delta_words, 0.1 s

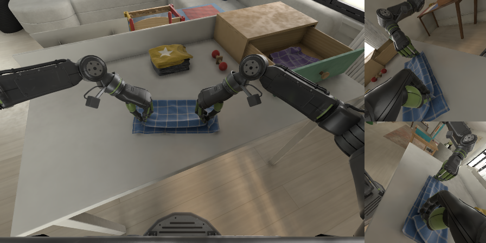R 88 480 361, -1 100 -5, -100 -1 -2, 0, tips 16 47 121, 23 56 125, 4 53 125, -13 50 121, -28 52 109. L -136 480 361, 0 100 -6, -100 0 -7, 0, tips 13 -38 125, 18 -51 125, 4 -48 126, -12 -47 122, -27 -49 109. Base. Head 0 54. Camera 1378, 0 81 59, 100 0 0

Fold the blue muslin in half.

R down 5 near 11 tipnear 4t503518491i497484493m500494497r500501500l500501500 L down 5 near 11 tipnear 4t506466485i502517493m501509495r500500500l500500500 B500500500
